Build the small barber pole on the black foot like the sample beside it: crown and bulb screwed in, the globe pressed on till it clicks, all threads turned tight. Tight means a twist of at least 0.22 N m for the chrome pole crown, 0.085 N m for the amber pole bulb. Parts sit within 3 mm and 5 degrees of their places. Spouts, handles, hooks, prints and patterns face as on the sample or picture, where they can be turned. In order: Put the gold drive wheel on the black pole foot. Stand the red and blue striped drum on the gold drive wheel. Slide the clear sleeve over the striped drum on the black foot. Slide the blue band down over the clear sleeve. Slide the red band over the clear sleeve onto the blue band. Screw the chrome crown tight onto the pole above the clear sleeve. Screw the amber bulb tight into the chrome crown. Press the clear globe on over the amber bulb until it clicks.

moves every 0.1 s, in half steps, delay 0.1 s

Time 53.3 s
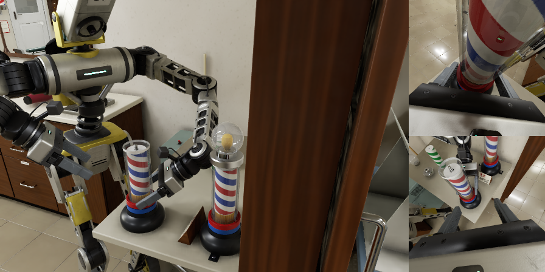C524 R432592408566571525535499407076e326549411 L453630431417556490488500599083e501574504

hold
L500500500
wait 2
L524486503
L550470510
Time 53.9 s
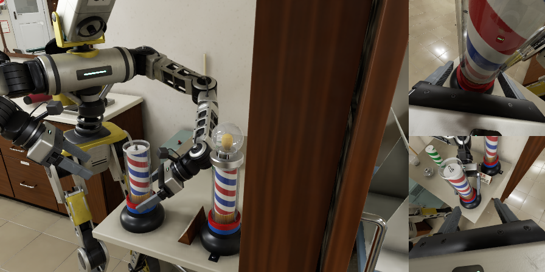C524 R432592408566571525535499406076e326549411 L454631431418556490488500599102e501574504

L569456525502492495500
L575452545502486490500
L573454564503478485500e560438595
L564458577505474479500e554428609
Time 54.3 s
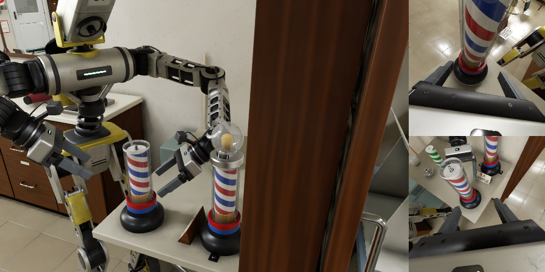C524 R432592408566571525536499407076e326549411 L469621438422560484481501598102e508568513

Re498498501 L558458583507472478500e541430616
L558458583508470480500e526438617
L559460584509470482500e514448614
L559458584511472481500e502450609
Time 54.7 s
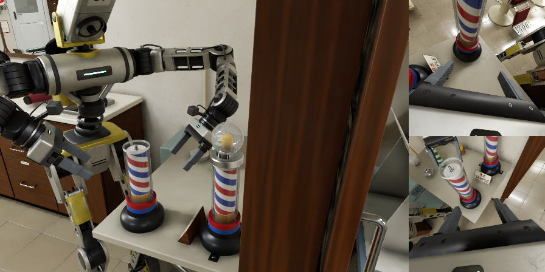C524 R432592408567570525535499407076e326549411 L482612456437572471459500591102e517553537

L560460586512472480500e493460605
L560460586512472480500e486470599
L558462587515472481500
L556466588516470483500
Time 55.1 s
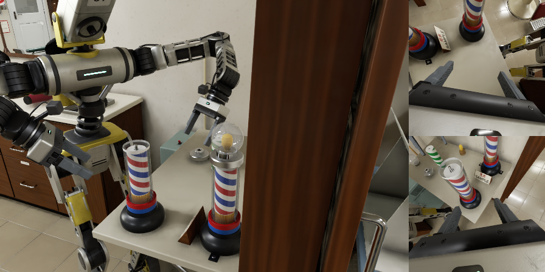C524 R432592408567570525536499407076e326549411 L495604474455583466440501580102e516545561

L554474587517470485500
L548482585519470484500
L542492582520470483500
L534504579521470485500
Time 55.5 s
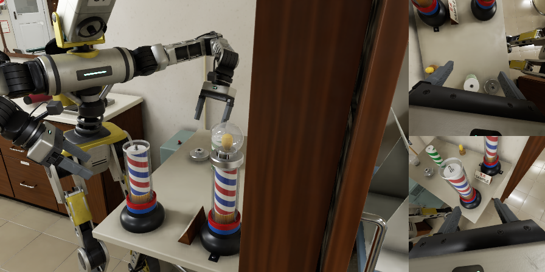C524 R432592408566571525536499407076e326549411 L505598492474591468424501564102e510547580

L524518578522470486500
L515532573521470489500
L503548568521470489500
L492564563522470491500
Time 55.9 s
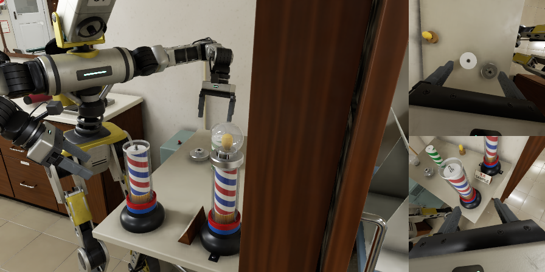C524 R432592408566571525535499407076e326549411 L510603508489597477411500545102e505555591

L478580554523470493500
L467590546521472494500
L459596534518476495500
L456594525514480497500
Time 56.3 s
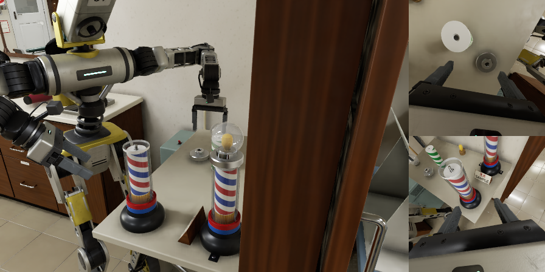C524 R432592408566571525535499406076e326549411 L504621519498600491403500525102e501560596

L462580517512486496500
L471560513508490498500
L481538507504492500500
L490522503e508504489
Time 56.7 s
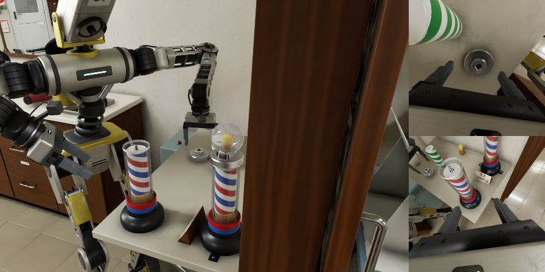C524 R432592408566571525535499406076e326549411 L497637523500600499401500515102e504559592

Le502504495
L500502500500500500500
L500498500
hold
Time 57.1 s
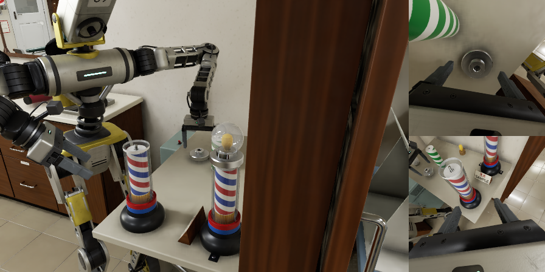C524 R432592408566571525535499406076e326549411 L496639523500600499401500514102e505559591

L500502500
L500518500
L500536500
L500538500502500499500
Re502500499 L500532500e508508485
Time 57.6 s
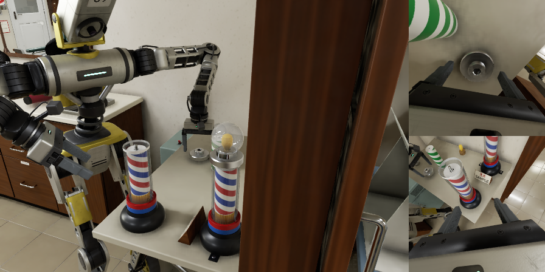C524 R432592408566571525535499406076e326549411 L496643523500600500401500514102e506559589

L500522500
L500512500
L502504499
hold
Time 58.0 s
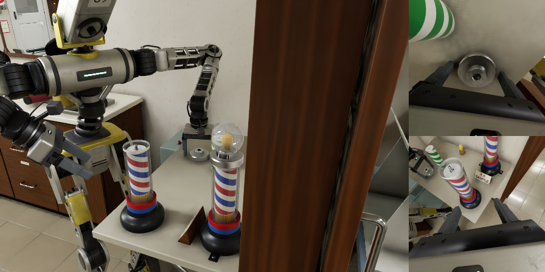C524 R432592408566571525535499407076e326549411 L496647523500600500401500514102e508560587

hold
L500500500500500500469
hold
hold
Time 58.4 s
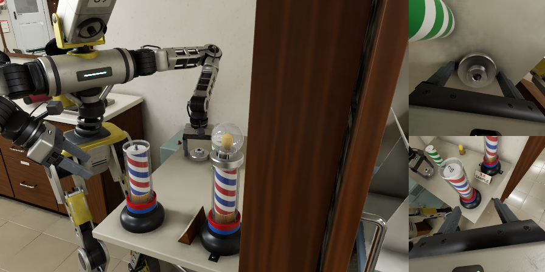C524 R432592408566571525535499407076e326549411 L496648523500600500401500514082e508560587

hold
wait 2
L498474496500498500500
L494446488500492500500
L485426467500478500500
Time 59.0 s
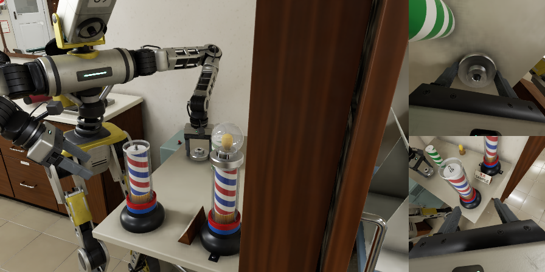C524 R432592408566571525535499406076e326550411 L496646523500600500401500514079e508560587

Re502500499 L478420448500464500500e521488462
L473418438500458500500
L470420437501456502500
L472418436500456500500
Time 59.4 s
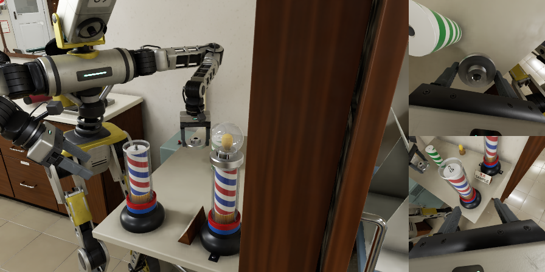C524 R432592408566571525535499406076e326549411 L491629513500600500400500491079e511557581

L472420436500454500500
L471422434500454500500
L470424432498452501500e507448418
L468428429498450501500
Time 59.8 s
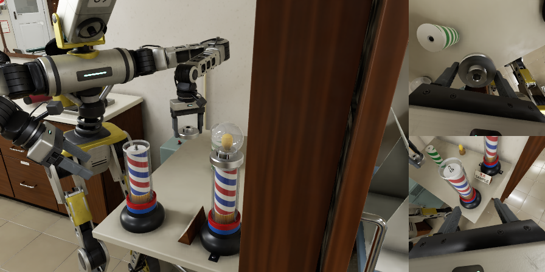C524 R432592408566571525535499406076e326549411 L485612499500600500409501458079e516549564

L468432424500448500500
L466438421500446500500
L463442418498442501500
L462446416498440501500
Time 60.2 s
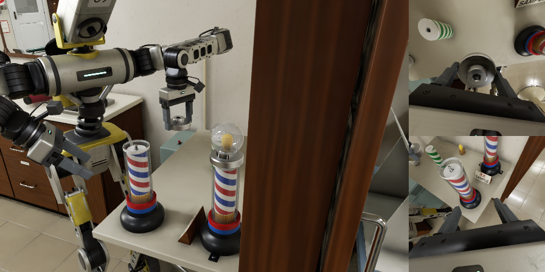C524 R432592408566571525535499406076e326549411 L478597483500600500432501427079e515538545

L462452414500440500500
L461460410500438500500
L460466408498436501500e450462416
L459474406498434501500
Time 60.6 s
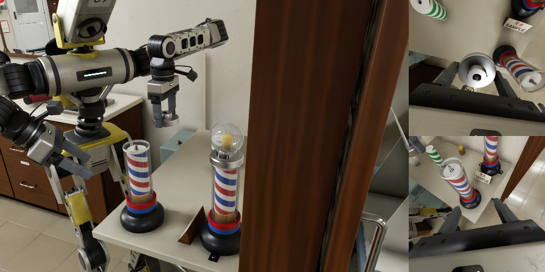C524 R432592408566571524535499406076e326549411 L470587465500600501470501404079e508530525

L458480405498432501500
L457488403500432500500
L459496406499434498500e427484423
L468508424499446498500e438492440
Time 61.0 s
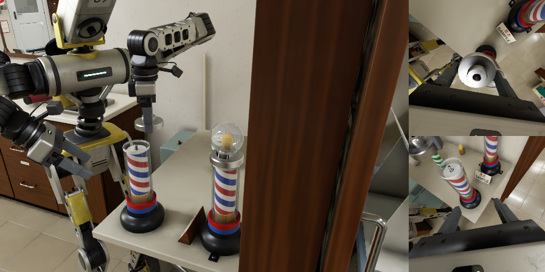C524 R432592408566571524535499406076e326550411 L461582444500600501520501402079e495525507

L476516445497462499500
L489520470498478501500
L496516488
L499508498500498500500
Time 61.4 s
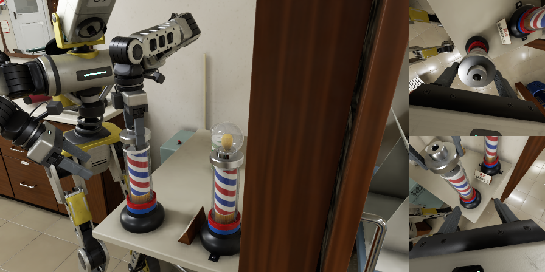C524 R432592408566571525535499407076e326549411 L455585431500600500549500413079e485525497

L500502500
hold
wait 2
L500502500
L500504500
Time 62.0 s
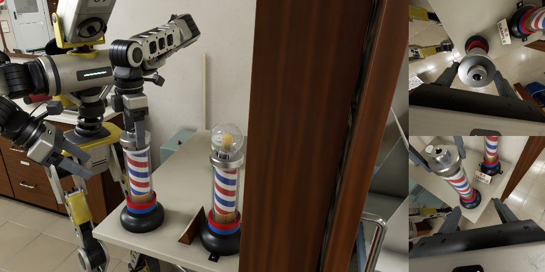C524 R432592408566571525535499407076e326549411 L455586431500600500549500413079e485525497

L501506502
L501506502
L500508500
L500508500
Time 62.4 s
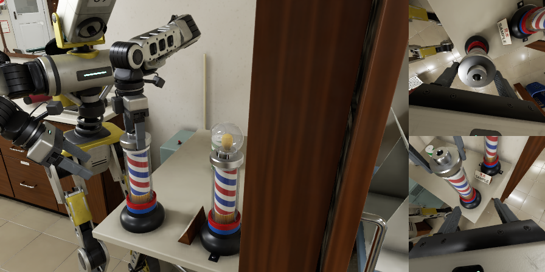C524 R432592408566571525535499406076e326549411 L455587431500600500549500413079e485526497

L501506502500500500500
L501502502
hold
hold
L500504500500520500504
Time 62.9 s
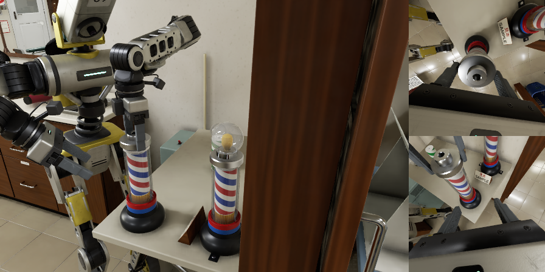C524 R432592408566571525535499406076e326549411 L455588431500600500549500413079e485526496

L500504500500544500500
L500504500500576500500
L500504500500602500500
L500504500500614500500
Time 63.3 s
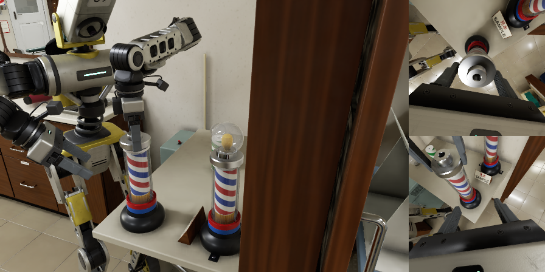C524 R432592408566571525535499407076e326549411 L455588431500600500521500402079e486528496

L502504499498616501500
L502504499498618501500
L502504499498618501500
L502504499498618501500
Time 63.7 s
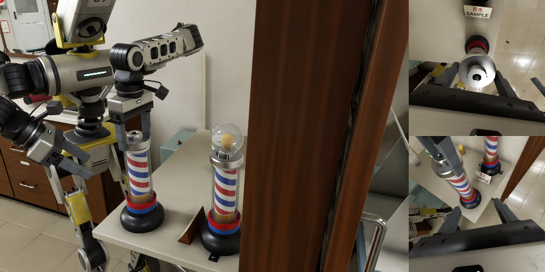C524 R432592408567571525535499406076e326549411 L455588431500600500440500420079e488532495

L502504499498618501500
L502504499498618501500
L502504499498616501500
L502504499498616501500
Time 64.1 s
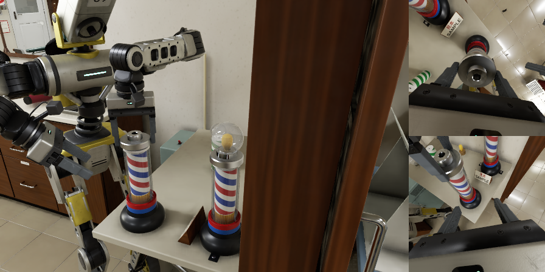C524 R432592408567571525535499406076e326549411 L455588431500600500400500493079e489536494

L502504499500618500500
L502504499500618500500
L502504499500618500500
L502504499500618500500
